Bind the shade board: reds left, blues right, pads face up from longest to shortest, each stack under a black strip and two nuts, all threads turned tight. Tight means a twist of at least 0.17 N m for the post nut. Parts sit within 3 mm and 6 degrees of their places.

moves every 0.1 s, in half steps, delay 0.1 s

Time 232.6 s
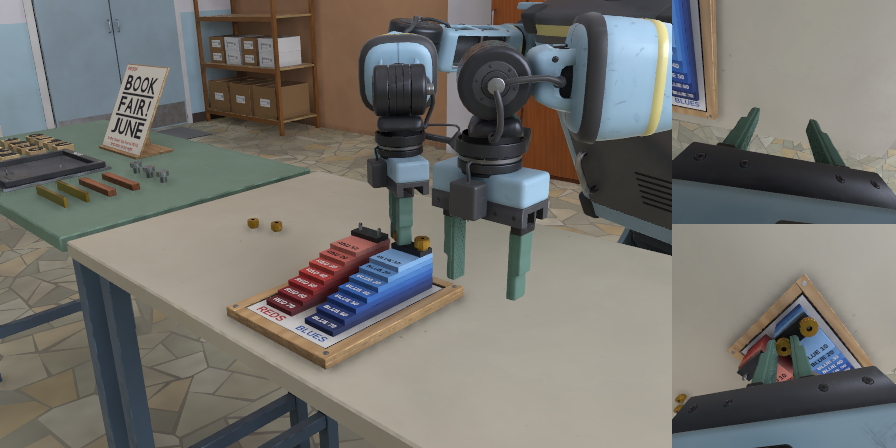C519 R520586480500600500503500400019e533525555 L536577412500600500568500427066e613522409

R500500500499606503500
R500500500498608501500
R500500500498608501500
R500500500499606503500e503486498
R500500500499608503500
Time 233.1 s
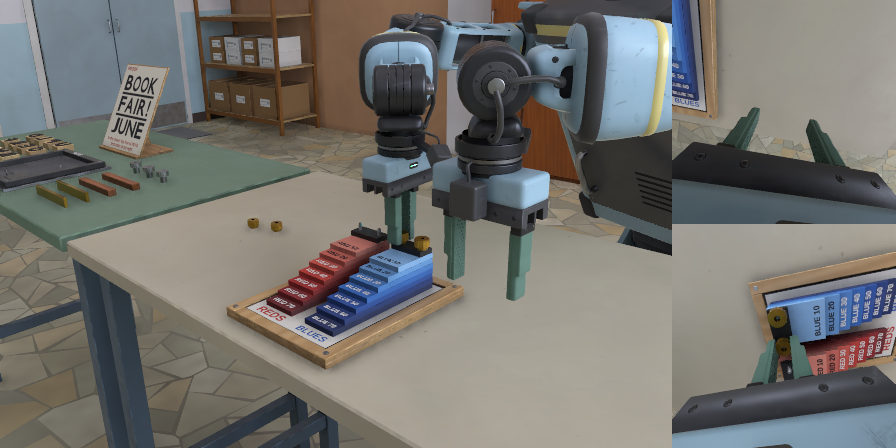C519 R520586480500600500417500444019e533523555 L536577412500600500568500427066e613522409

R500498500498608501500
R500498500498608501500
R500498500499608503500
R500498500499608503500
R500498500499606503500e503486498
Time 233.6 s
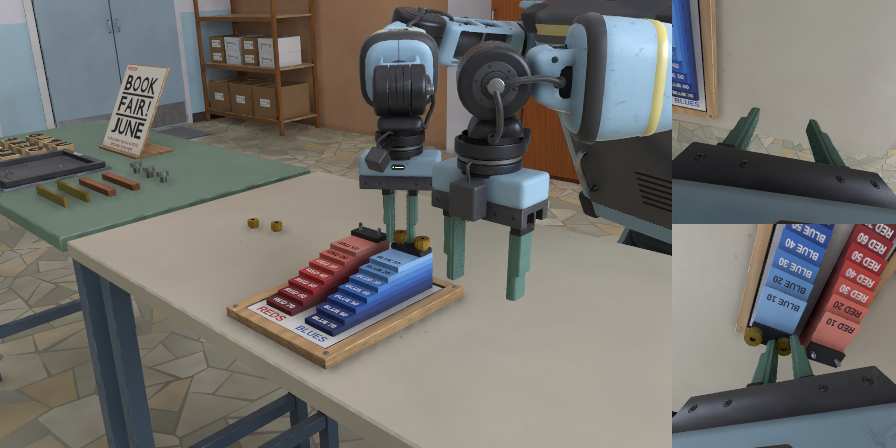C519 R520586480500600500413500550019e534521555 L536577412500600500568500427066e613522409

R498498501499606503500
R498498501499608503500
R498498501501608502500
R498498501501610502500e508482494
R498498501499610503500
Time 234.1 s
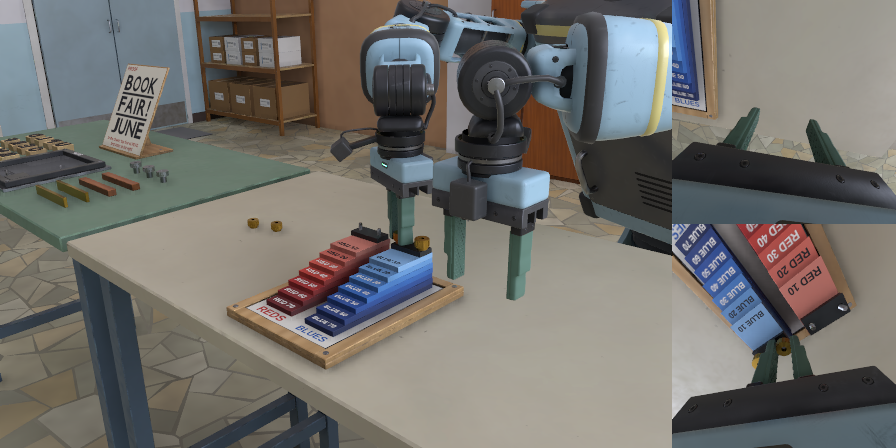C519 R520586480500600500495500600019e535517554 L536577412500600500568500427066e613522409

R500498500499608503500
R500498500501608502500
R500498500500584500500
R498498501500542500500
R500498500500514500500
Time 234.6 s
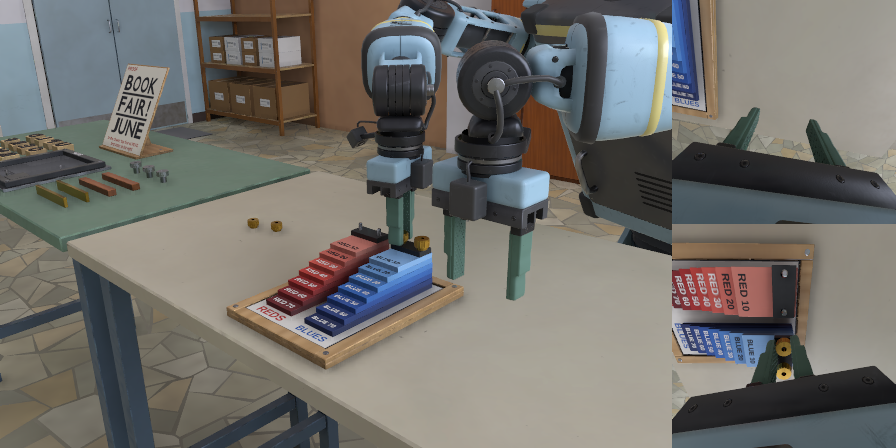C519 R520586480500600500559500581019e536515553 L536577412500600500568500427066e613522409

hold
R500498500
R500498500500502500510
R500498500500502500508
hold
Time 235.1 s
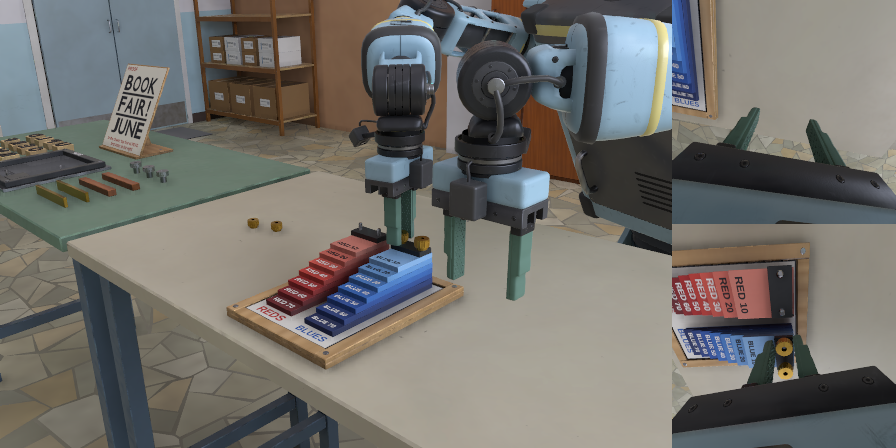C519 R520586480500600500560500580027e536515553 L536577412500600500568500427066e613522409

hold
R500496500500476500500
R500486500500432500500
R500480500502404499500
R500482500502396499500
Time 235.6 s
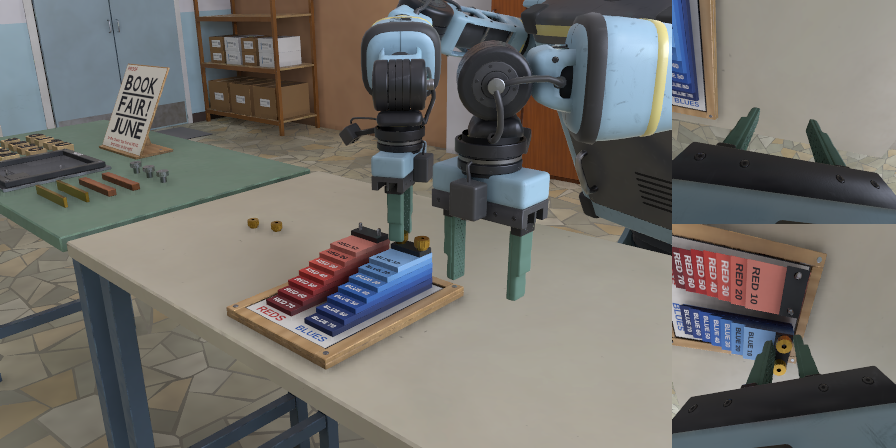C519 R520583480500600500512500599027e535515554 L536577412500600500568500427066e613522409

R504488495502394499500
R511496488500394500500
R520500479499396498500
R525500473502394499500
R525498473502396499500
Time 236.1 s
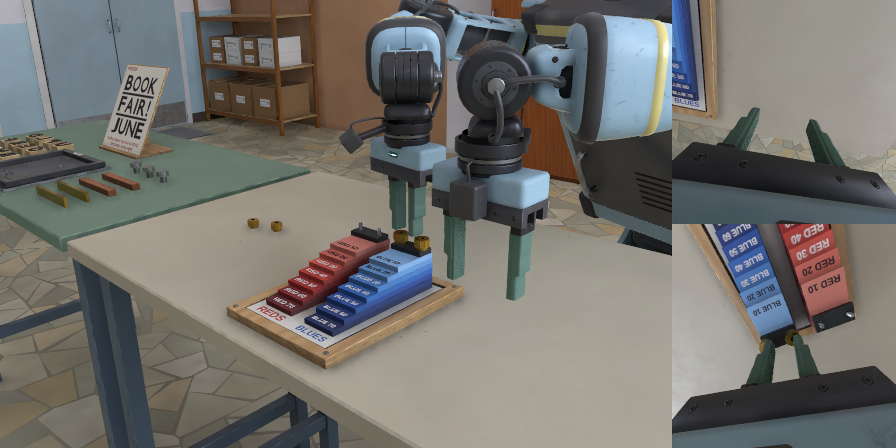C519 R524581475500600501422500563027e536518551 L536577412500600500568500427066e613522409

R522500478500394500500e512504478
R513504487500394500500
R506512494500396500500
R502518499501396497500
R500518500501396497500
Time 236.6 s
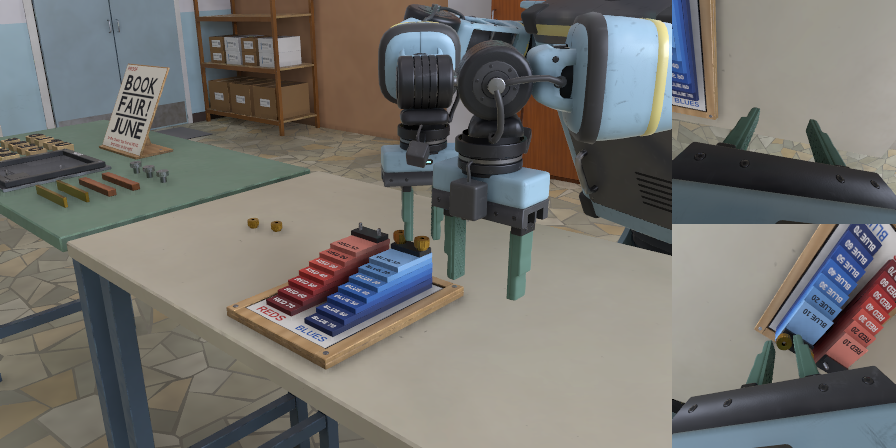C519 R527584472500600500405500469027e538522548 L536577412500600500568500427066e613522409

R498514501500418500500
R500508500500460500500
R500502500500490500473
hold
R500500500
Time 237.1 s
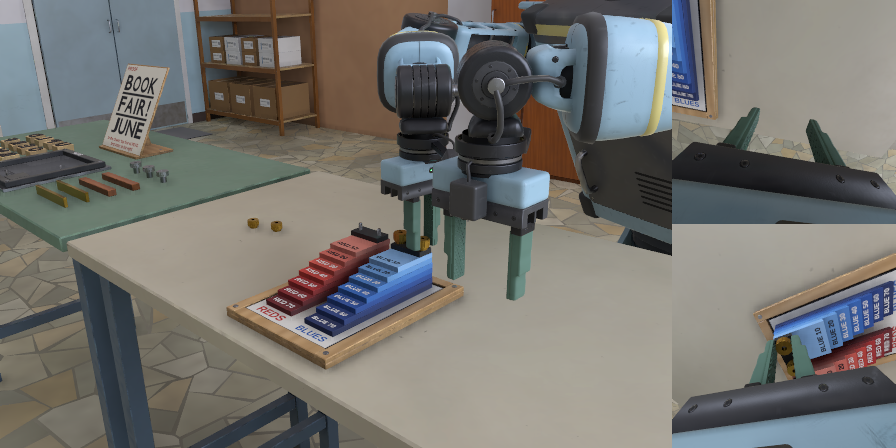C519 R527586472500600500417500444019e537523548 L536577412500600500568500427066e613522409

hold
R500500500500524500500
R500500500500568500500
R500500500500598500500
R500500500498604501500
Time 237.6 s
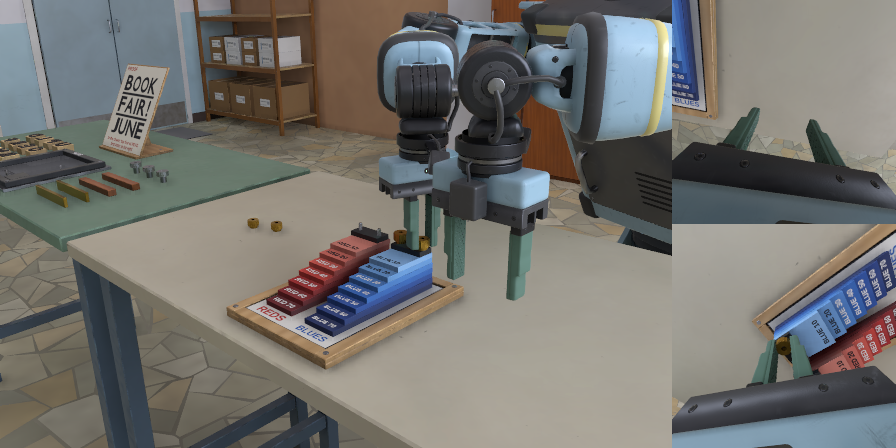C519 R527586472500600500401500484019e538523548 L536577412500600500568500427066e613522409

R500500500499606503500
R500500500499608503500e505484497
R500500500499608503500
R500500500498606501500
R500500500498608501500
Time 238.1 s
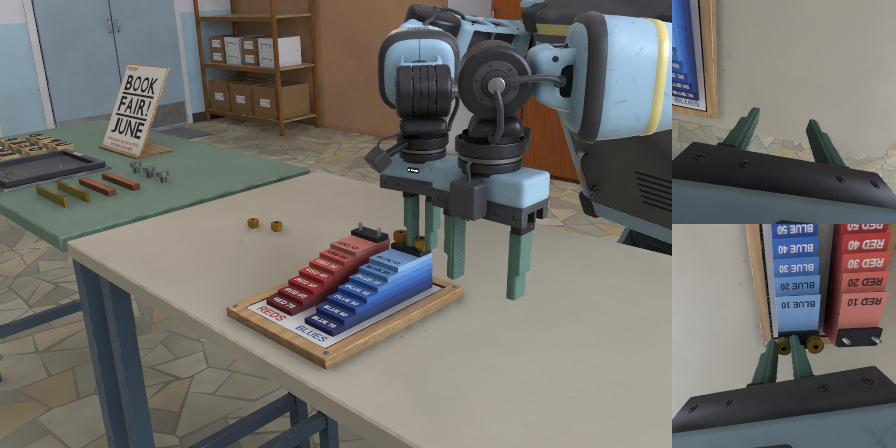C519 R527586472500600500441500581020e538520548 L536577412500600500568500427066e613522409

R497500499501610502500
R497500499501608502500
R498498501500608500500
R501498502500582500500
R501498502501542502500
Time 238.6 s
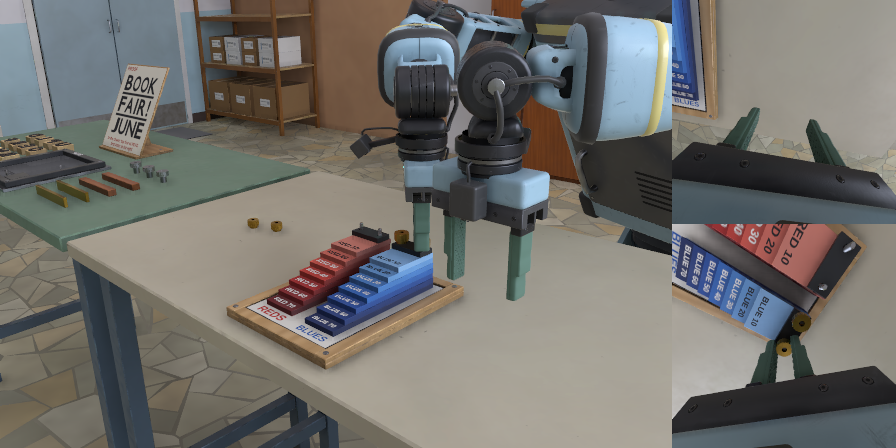C519 R526586472500600500521500598020e539518547 L536577412500600500568500427066e613522409

hold
R500500500
hold
R500500500500502500510
R500500500500502500507
R500500500500500500500
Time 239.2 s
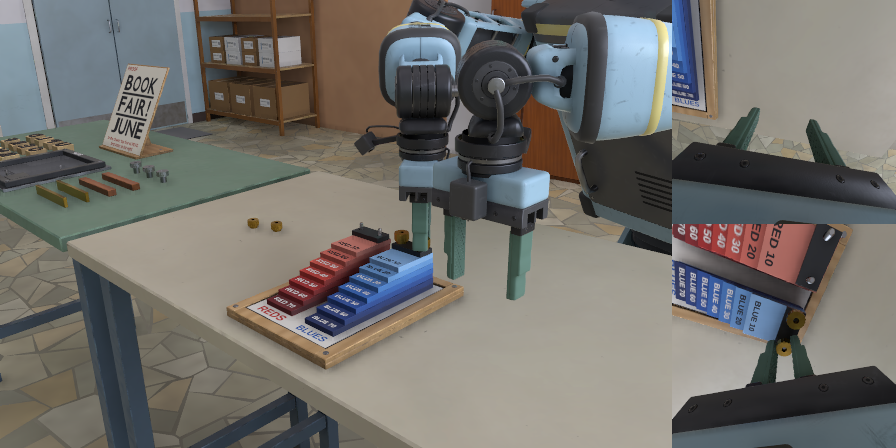C519 R526586472500600500526500597030e539518547 L536577412500600500568500427066e613522409

hold
R500490500e503488498
R500476500
R499472503500498500500
R493478507500494500500
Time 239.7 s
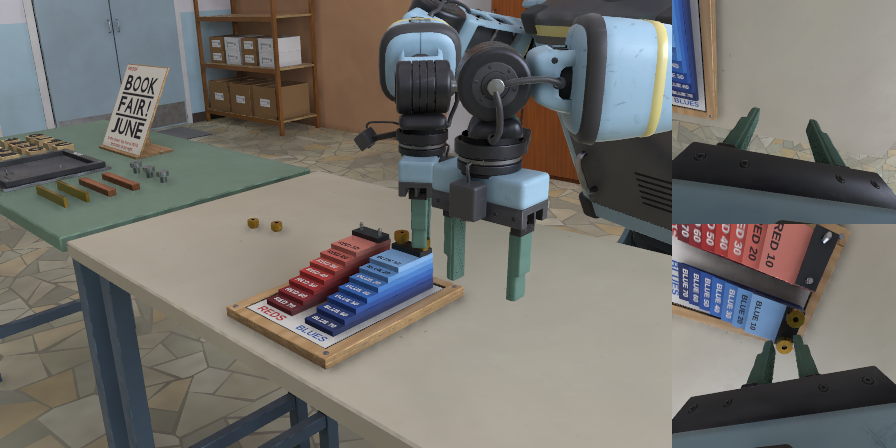C519 R527582472500600500525500597027e540515547 L536577412500600500568500427066e613522409

R481488522500484500500
R465496541502468499500
R446500563502452499506
R431502580502440499500
R425500589499432498500
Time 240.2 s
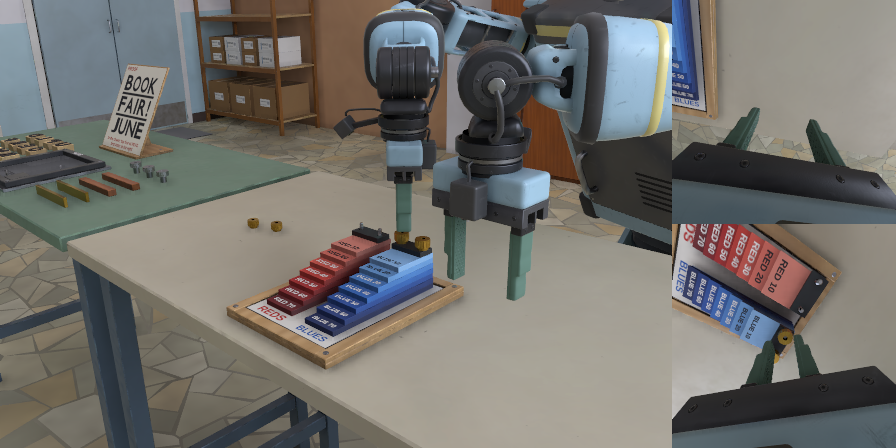C519 R517580483500600500496500600033e532514560 L536577412500600500568500427066e613522409

R424500592499430498500
R422500593502428499500
R423502590502428499500
R425502589502428499500
R422504593502428499500
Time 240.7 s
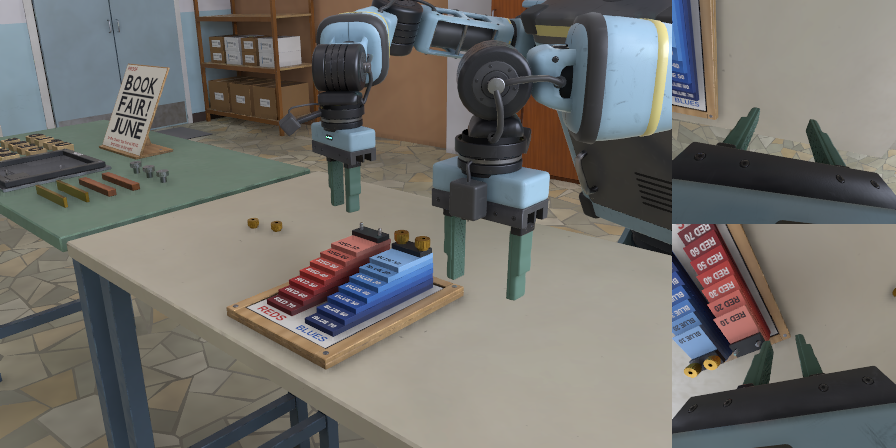C519 R494580511500600500430500571033e524517581 L536577412500600500568500427066e613522409

R421506591500428500500
R423508590500428500500
R426510591502428499500e495512542
R425514589502430499500e498512533
R425518589500430500500
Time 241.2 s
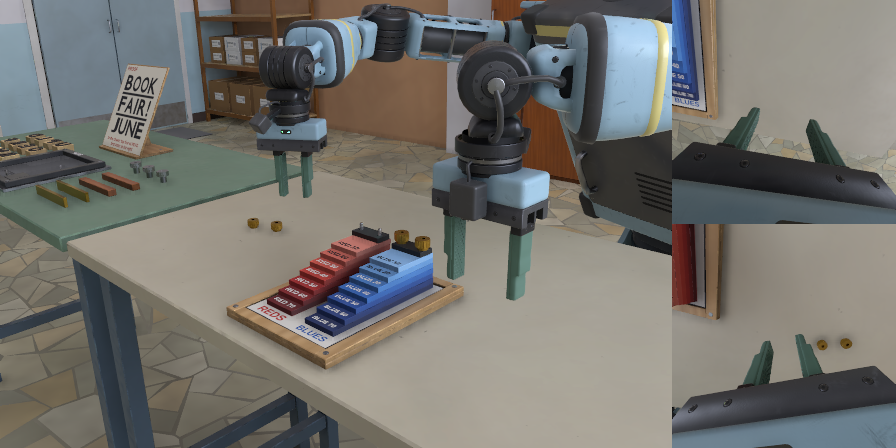C519 R474582534500600500402500518033e522521594 L536577412500600500568500427066e613522409

R425528589500430500500
R432540582502436499500
R442548568502444499500
R461550546500460500500
R480542523500480500500
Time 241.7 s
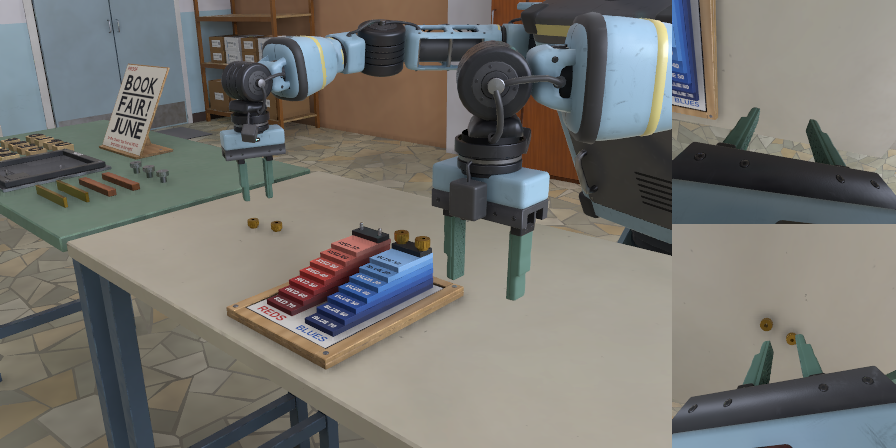C519 R456592555500600500408500461033e521531595 L536577412500600500568500427066e613522409

R493530507500492500500
R498516501
R500506500
hold
hold
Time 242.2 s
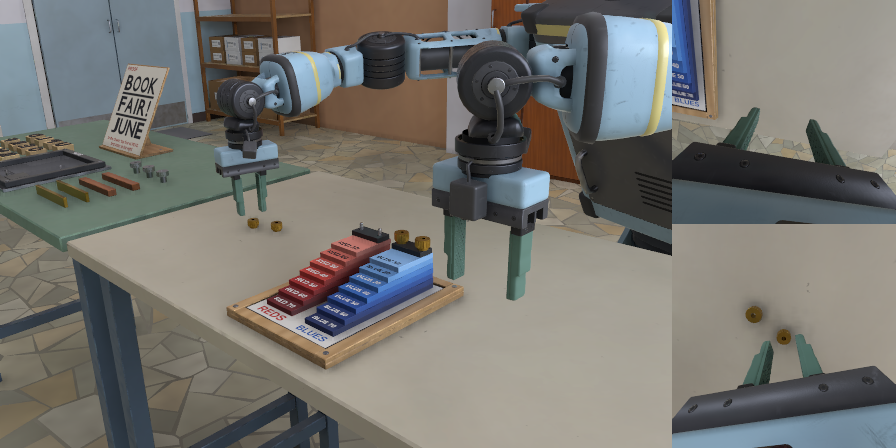C519 R455598557500600500410500456033e521534594 L536577412500600500568500427066e613522409

hold
R500510500
R502522499
R502528499
R500526500
R500518500
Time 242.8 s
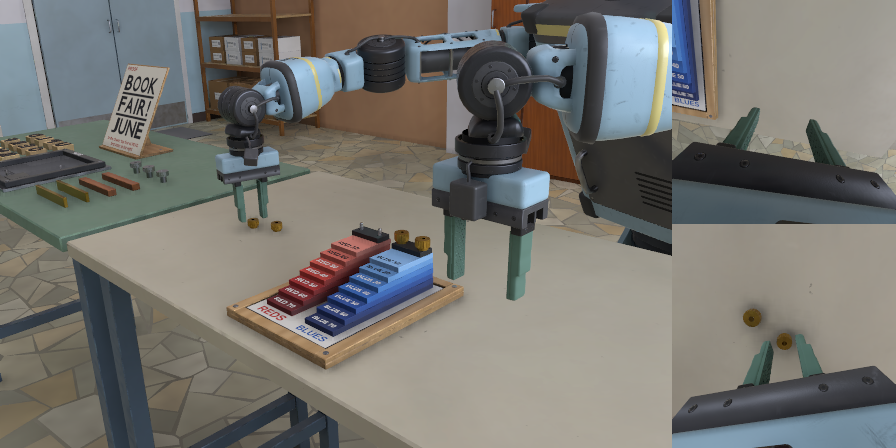C519 R455603557500600500410500456033e521536593 L536577412500600500568500427066e613522409

R499510498501500502467
R499504498
hold
hold
R501498502
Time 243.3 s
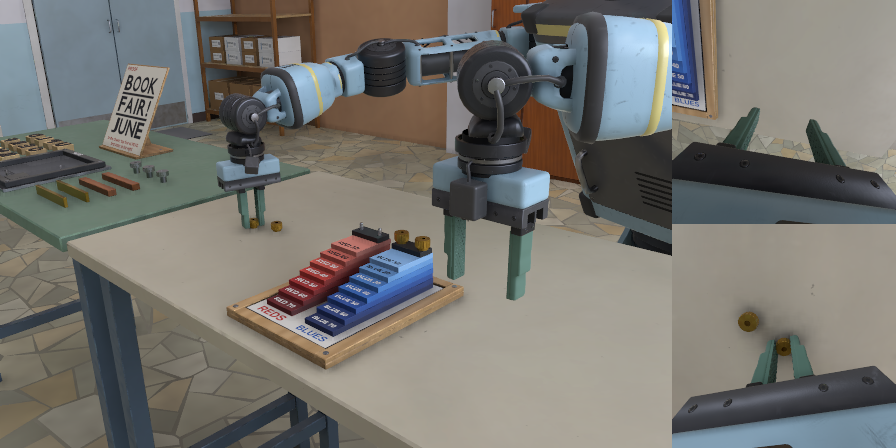C519 R455605557500600500410500456019e521537593 L536577412500600500568500427066e613522409

R500484500
R502464496500496500500
R512440482499484498500
R524424467499468498500
R542428443500446500500
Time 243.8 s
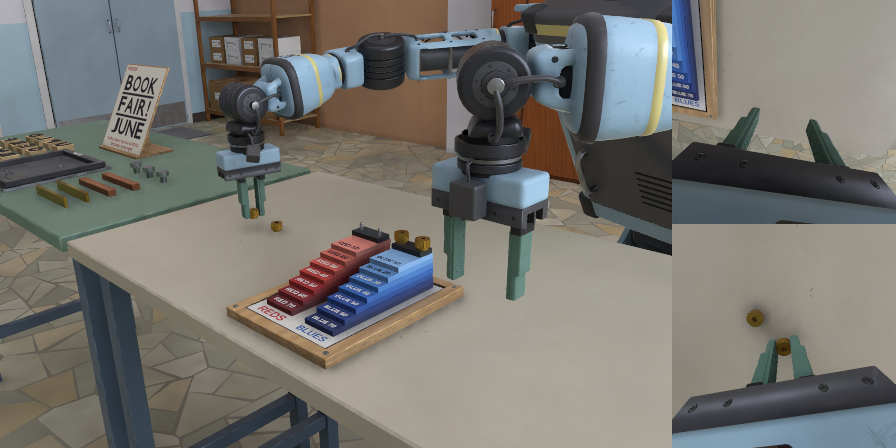C519 R456595554500600500414500448019e521530595 L536577412500600500568500427066e613522409

R556442426500428500500 L500500500
R563460414501418497500
R567472409501414497500
R569482406501412497500e504484463
R567486409499412498500e505486461
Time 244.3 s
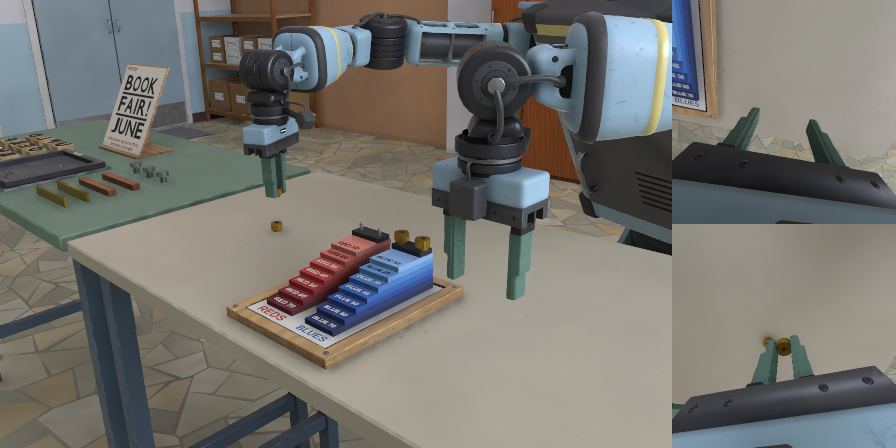C519 R473582532500600500471500404019e522523590 L536577412500600500568500427066e613522409

R569494408499410498500e505494451
R570496407499410498500
R570500407501410497500
R567500409502412499500
R563500417500420500500
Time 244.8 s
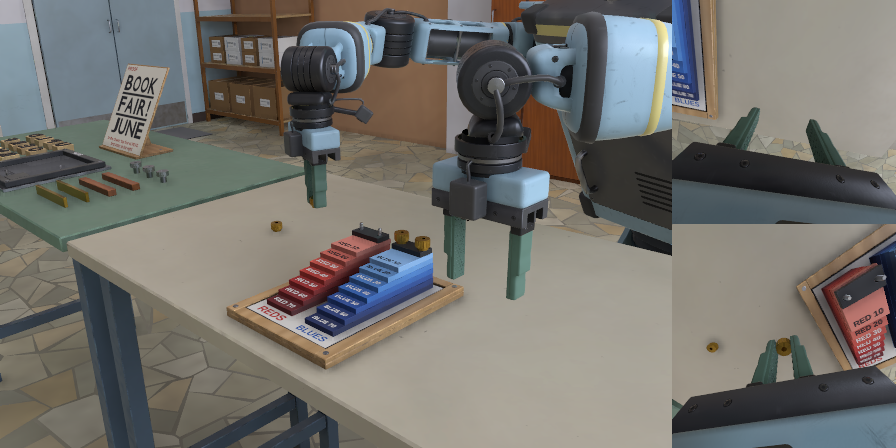C519 R494581505500600501561500421019e525523575 L536577412500600500568500427066e613522409

R553500431499432498500
R539500450499450498500
R525500466500466500500
R512500482498482501500
R504500492500492500500
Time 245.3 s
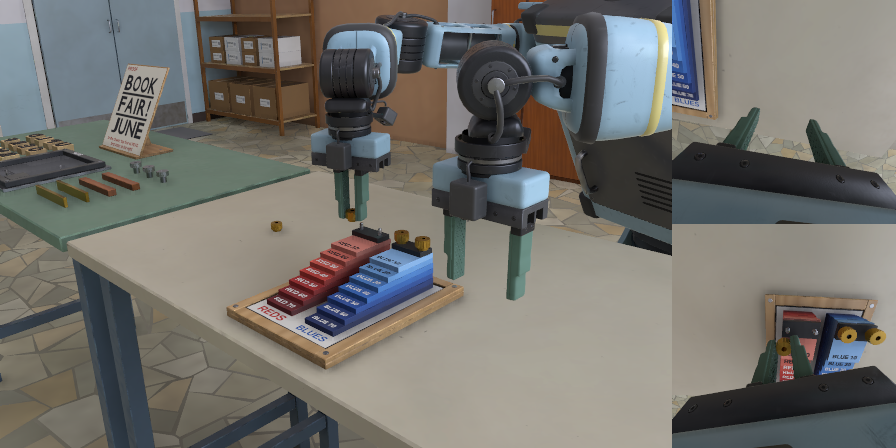C519 R503581492500600500588500452019e528524565 L536577412500600500568500427066e613522409

hold
R502500499
hold
hold
hold
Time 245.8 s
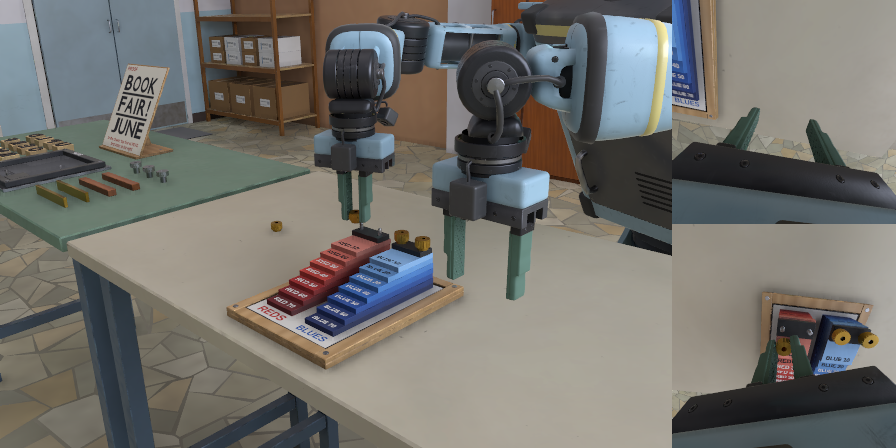C519 R504581492500600500589500454019e528524564 L536577412500600500568500427066e613522409

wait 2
R504500507
R510502515
R509502518
R506502513
R504502507
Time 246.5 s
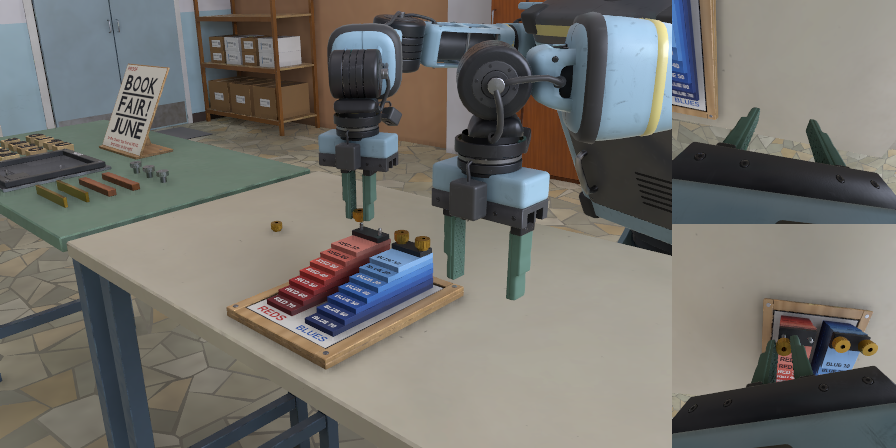C519 R506582495500600500589500454019e527524569 L536577412500600500568500427066e613522409

R502502503
R501504502
R500506500
R500508500
R500510500
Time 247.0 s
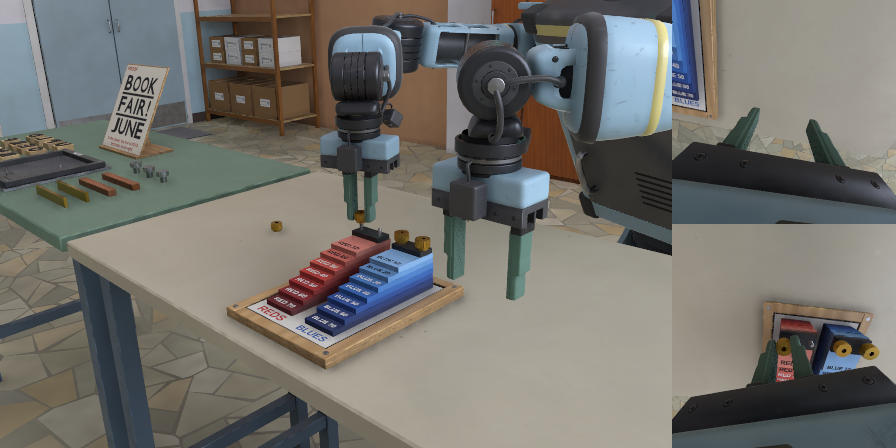C519 R506583495500600500589500454019e526524569 L536577412500600500568500427066e613522409

R500512500
R500512500
hold
hold
R500502500498544501500
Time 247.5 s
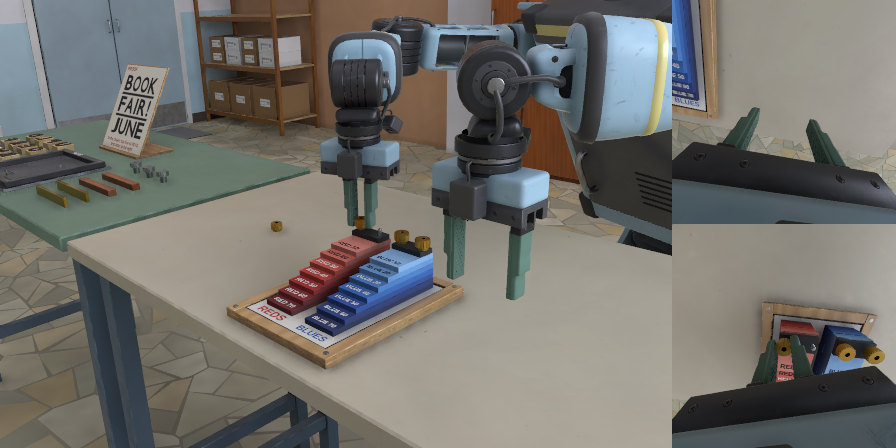C519 R506585495500600500589500454019e526525569 L536577412500600500568500427066e613522409

R500502500499590503500e501490502
R500502500499608503500
R500502500499608503500
R500502500499608503500
R500502500499608503500
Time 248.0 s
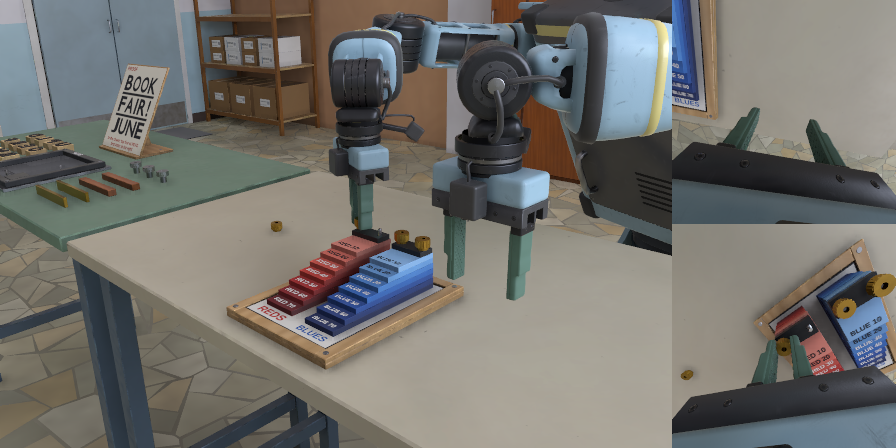C519 R506585495500600500514500401019e526524569 L536577412500600500568500427066e613522409

R500502500498608501500e502488499
R500502500498608501500
R500502500499608503500
R498502501499608503500
R498502501498608501500
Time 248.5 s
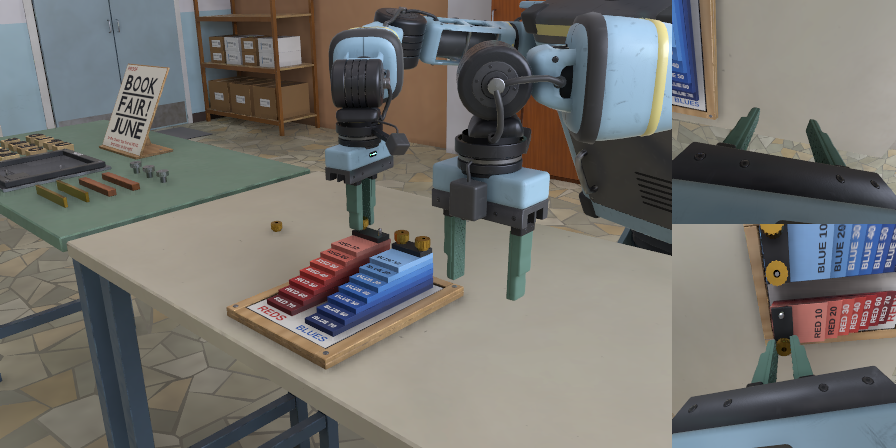C519 R506585495500600500416500445019e527521568 L536577412500600500568500427066e613522409

R498502501498610501500
R498502501499610503500e503486498
R498502501499608503500
R498502501499608503500
R498502501499608503500
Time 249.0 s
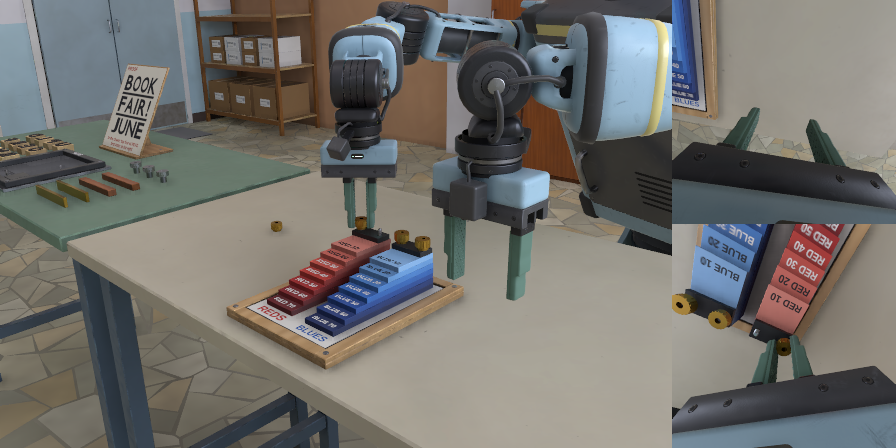C519 R506585495500600500406500534019e528519568 L536577412500600500568500427066e613522409

R498502501499608503500e505482497
R498502501499608503500
R499502503499608503500
R499502503501610502500
R499502503501608502500
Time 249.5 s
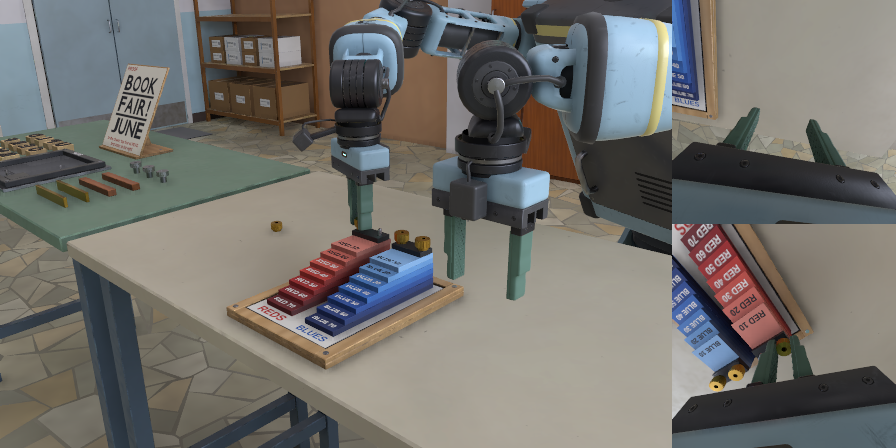C519 R506585495500600500491500600019e529515567 L536577412500600500568500427066e613522409

R499500503501608502500
R499500503501608502500
R499500503499610503500
R499500503499608503500e507478493
R499500503499608503500
